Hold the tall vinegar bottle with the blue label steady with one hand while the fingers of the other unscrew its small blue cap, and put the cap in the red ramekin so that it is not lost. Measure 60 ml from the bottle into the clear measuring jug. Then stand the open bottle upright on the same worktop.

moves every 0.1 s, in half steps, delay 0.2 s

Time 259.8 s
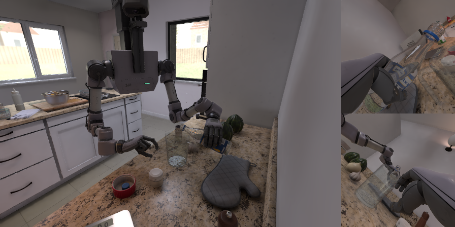C519 R480604412583554486555417511037t515520624i523573625m505573626r489541566l473537559e380599480 L542591404482583447519556581039t516484623i523430624m505429625r486422622l465418610e512595509

Ll504501500
Ll504502500
Ll504503500
Ll504503500
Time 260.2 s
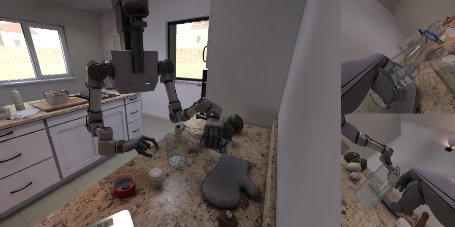C519 R480604412583554486555417511037t515520624i523573625m505573626r489541566l473537559e380599480 L542591404483583447519556581039t516484623i523430624m505429625r486422622l465418609e513595509

Ll504503501
Ll504503501
Ll504503501
Ll504502500
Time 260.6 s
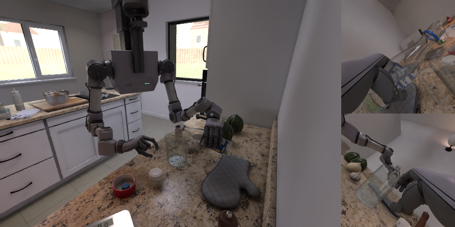C519 R480604412583554486555417511037t515520624i523573625m505573626r489541566l473537559e380599480 L542591404482583447519556581039t516484623i523430624m505429625r486422622l465418610e513595509

Ll504501500
Ll504501500
Ll504502500
Ll504503500
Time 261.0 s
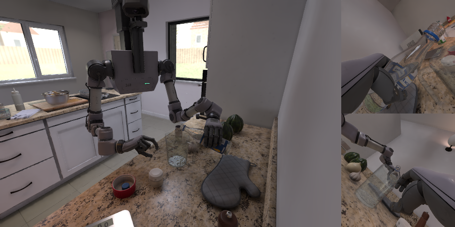C519 R480604412583554486555417511037t515520624i523573625m505573626r489541566l473537559e380599480 L542591404482583447519556581039t516484623i523430624m505429625r486422622l465418609e513595509

Ll504503500
Ll505503501
Lt502468492l505503501
Ll505503501
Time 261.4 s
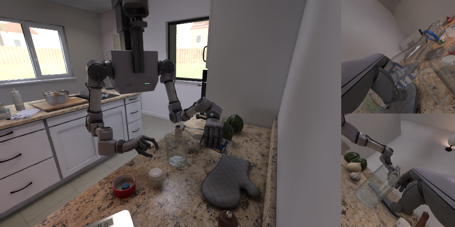C519 R480604412583554486555417511037t515520624i523573625m505573626r489541566l473537559e380599480 L542591404483583447519556581039t516484623i523430624m505429625r486422622l465418609e512595509

Lt502468493l504502500
Ll504501500
Ll504501500
Ll504502500
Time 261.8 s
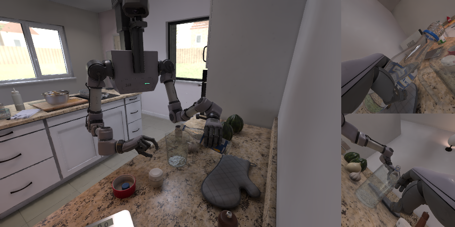C519 R480604412583554486555417511037t515520624i523573625m505573626r489541566l473537559e380599480 L542591404482583447519556581039t516484623i523430624m505429625r487422622l465418609e513595509

Ll504502500
Ll505503500
Li498519495l505503501
Ll505503501
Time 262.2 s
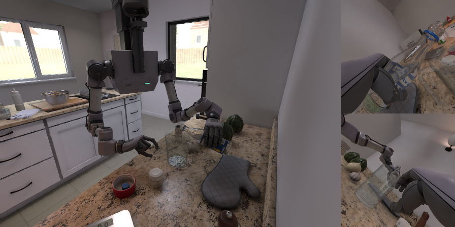C519 R480604412583554486555417511037t515520624i523573625m505573626r489541566l473537559e380599480 L542591404483583447519556581039t516484623i523430624m505429625r487422622l465418609e513595509

Ll505503500
Ll504501500
Ll504502500
Ll505503500
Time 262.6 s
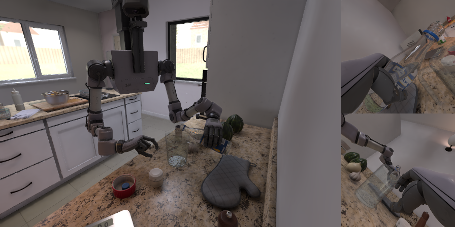C519 R480604412583554486555417511037t515520624i523573625m505573626r489541566l473537559e380599480 L542591404482583447519556581039t517484623i523430624m505429625r487423622l465418609e512595509

Ll505503500
Ll505503500
Ll505503501
L500494500502500502500l505504501
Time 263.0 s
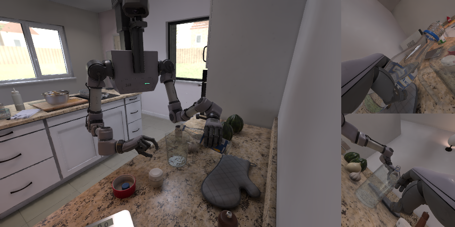C519 R480604412583554486555417511037t515520624i523573625m505573626r489541566l473537559e380599480 L542591404483583447519556581039t517484623i523430624m505429625r487423622l465418609e512595509

L500486500502500504500l505503501
L500472500504500508500l505502500
L498458500507500514500l505501500
L498442496509500521500t501468493l505501500
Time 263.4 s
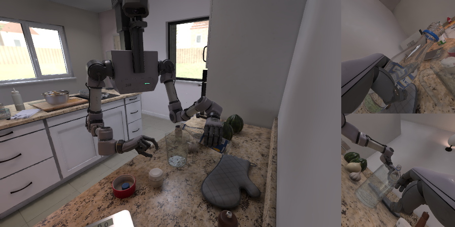C519 R480604412583554486555417511037t515520624i523573625m505573626r489541566l473537559e380599480 L542589405480583448518555581039t517484623i523430624m505429625r487423622l465418610e513595508

L495430490512500527500l505502500
L493422478514500529500l505502500
L488420465514500531500l505503500
L483424449514500533500l505503501
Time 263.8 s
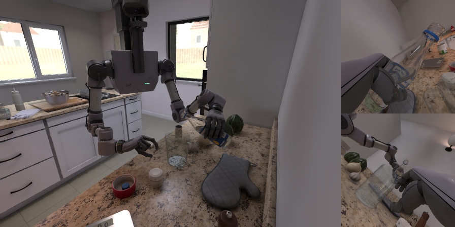C519 R480604412583554486555417511037t515520624i523573625m505573626r489541566l473537559e380599480 L540575403464582455507550586039t516484623i523430624m505429625r487423622l465418609e519590500

L482432437512500531500l505503501
L480442429512500527500l505503500
L477448423512500527500l505501500
L471460422512498529500l505502500
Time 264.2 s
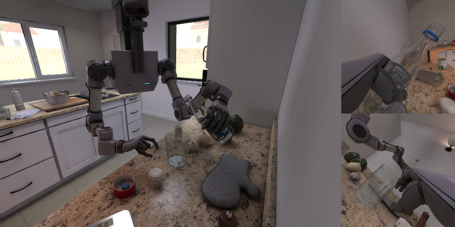C519 R480604412583554486555417511037t515520624i523573625m505573626r489541566l473537559e381599480 L535561391445575464497542591039t516484623i523430624m505429625r487423622l465418609e521580484

L467478424512498531500l505503501
L460504432514498533500l505503501
L454528441514498533500l505503500
L453550453512498531500l505501500
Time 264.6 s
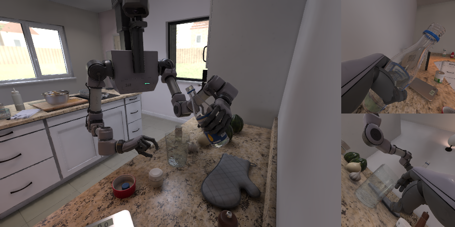C519 R480604412583554486555417511037t515520624i523573625m505573626r489541566l473537559e381599480 L527556375429564471488530595039t516484623i523430624m505429625r487422622l465418610e518570472

L452568463512498529500l505502500
L450578471512498529500l505503501
L452580475512498527500l505503501
L457582479512498525500l505503500
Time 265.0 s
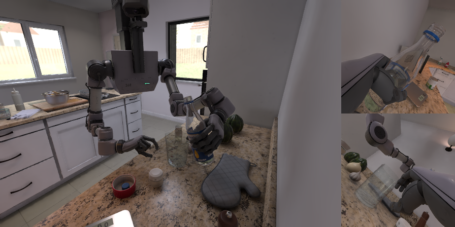C519 R480604412583554486555417511037t515520624i523573625m505573626r489541566l473537559e381599480 L516568367416548476482518597039t516484623i523430624m505429625r486422622l465418609e513570470

L465580482509498521500l505501500
L475576488507498516500l505502500
L486570493505500510500l505503501
L494562494504500508500l505503501
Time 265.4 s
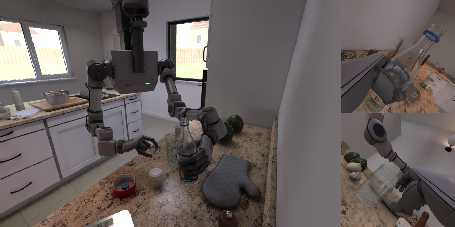C519 R480604412583554486555417511037t515520624i523573625m505573626r489541566l473537559e381599480 L508585363409535478479507598039t515484623i523430624m505429625r486422622l464417609e510570470

L496556496504498506500l505503500
L498548498r500504499l505502500
L498542498502500500500l505502500
L500534498500500500500t503469493l505503501
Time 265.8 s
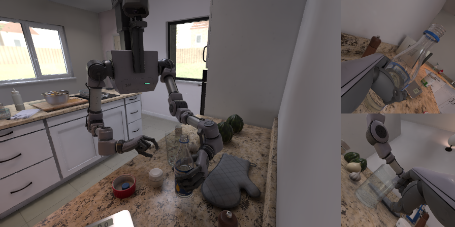C519 R480604412583554486555417511037t515520624i523573625m505573626r489541566l473537559e381599480 L506596362407531479479504598039t515484623i523430624m505429625r486422622l464417609e512568469

L502524498500500500500l505503501
L502518500l505503501
L502510498l505502500
L502504498l505501500
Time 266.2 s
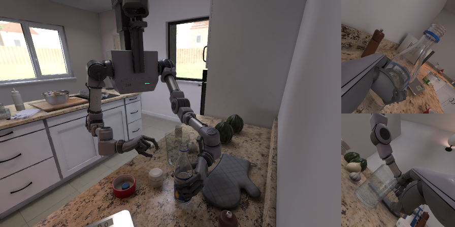C519 R480604412583554486555417511037t515520624i523573625m505573626r489541566l473537559e380599480 L506603362407530479479503598039t516484623i523430624m505429625r486422622l464417610e516563466

L502502498l505502500
Ll505503500
Lt503469493l505503500
Ll505503500
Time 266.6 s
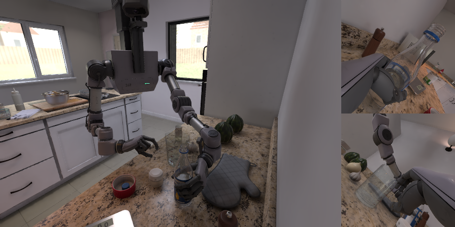C519 R480604412583554486555417511037t515520624i523573625m505573626r489541566l473537559e380599480 L506604362407530479479503598039t516484623i523430624m505429625r486422622l464418609e517561465

Lr500504500l505503501
Lr500504500l505504501
Ll505503501
Ll505502500
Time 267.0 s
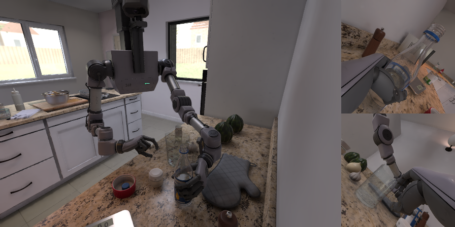C519 R480604412583554486555417511037t515520624i523573625m505573626r489541566l473537559e380599480 L506604362407530479479503598039t516484623i523430624m505429625r486422622l465418610e517561465

Lr500505499l505501500
Lr500505499l505502500
Lr500505499l505503500
Ll505503500
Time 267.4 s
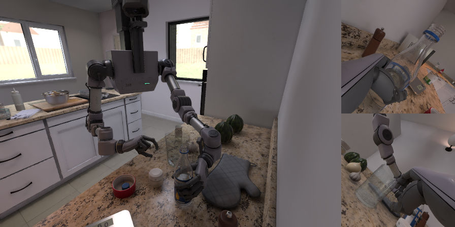C519 R480604412583554486555417511037t515520624i523573625m505573626r489541566l473537559e380599480 L506604362407530479479503598039t516484623i523430624m505429625r487423622l465418609e517561465

Lr500504499l505503500
Ll506503501
Ll506504501
Ll506503501
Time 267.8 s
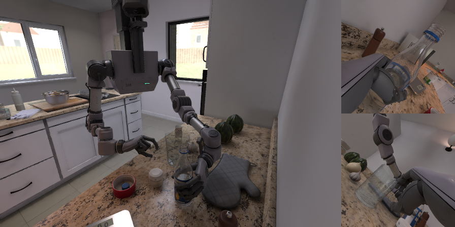C519 R480604412583554486555417511037t515520624i523573625m505573626r489541566l473537559e380599480 L506604362407530479479503598039t516484623i523430624m505429625r487423622l465418609e517561465

Ll505502500
Ll505501500
Ll505502500
Ll505503500
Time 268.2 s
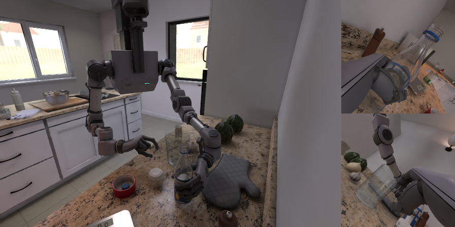C519 R480604412583554486555417511037t515520624i523573625m505573626r489541566l473537559e380599480 L506604362407530479479503598039t516484623i523430624m505429625r487423622l465418609e517561465

Ll506503500
Lr500504500l506503500
Lr500504500l506503501
Ll506504501
